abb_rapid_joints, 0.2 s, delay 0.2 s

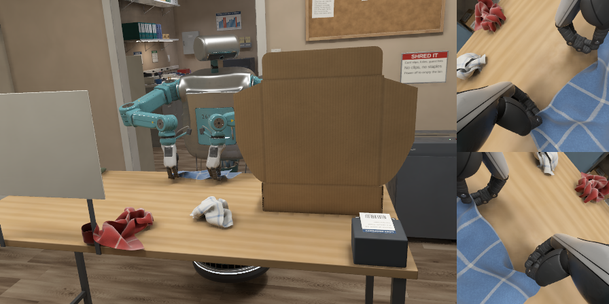R joints 85 23 -85 88 70 -84 57, 498 -77 27, -49 -6 -87, 86 12 -50, 0, tips 14 45 121, 22 55 125, 5 56 124. L joints 88 28 -89 91 74 -81 56, 496 110 27, -50 7 -87, -86 12 50, 2, tips 17 -41 122, 20 -57 125, 4 -59 125. Torso joints 256. Base. Camera 1922 568 536, -93 -27 -27, -26 96 -7
T_ROB_R: MoveAbsJ [85.1,22.9,-85.4,87.9,70.5,-84.3,57.4], vmax, fine, tool0;
T_ROB_R: g_MoveTo 0.0;
T_ROB_R: Set_thumb [14.4,44.8,121.4];
T_ROB_R: Set_index [22.1,54.9,124.6];
T_ROB_R: Set_middle [4.6,56.0,123.9];
T_ROB_L: MoveAbsJ [87.7,28.3,-88.9,91.0,73.7,-81.4,55.5], vmax, fine, tool0;
T_ROB_L: g_MoveTo 2.4;
T_ROB_L: Set_thumb [16.6,-40.7,122.5];
T_ROB_L: Set_index [20.5,-57.4,124.7];
T_ROB_L: Set_middle [4.2,-58.8,124.9];
Set_torso [255.7];
Set_base [0.0,0.0,0.0];

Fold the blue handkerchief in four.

T_ROB_R: MoveAbsJ [86.4,20.7,-84.4,82.0,71.6,-84.6,53.5], vmax, fine, tool0;
T_ROB_R: g_MoveTo 17.5;
T_ROB_R: Set_thumb [14.8,31.5,124.1];
T_ROB_R: Set_index [21.4,62.2,125.5];
T_ROB_R: Set_middle [4.1,61.7,125.0];
T_ROB_L: MoveAbsJ [88.6,26.6,-87.9,85.4,75.0,-81.8,51.5], vmax, fine, tool0;
T_ROB_L: g_MoveTo 22.1;
T_ROB_L: Set_thumb [14.9,-29.9,124.5];
T_ROB_L: Set_index [21.0,-63.8,125.1];
T_ROB_L: Set_middle [4.0,-64.0,125.4];
Set_base [0.2,-0.3,0.0];
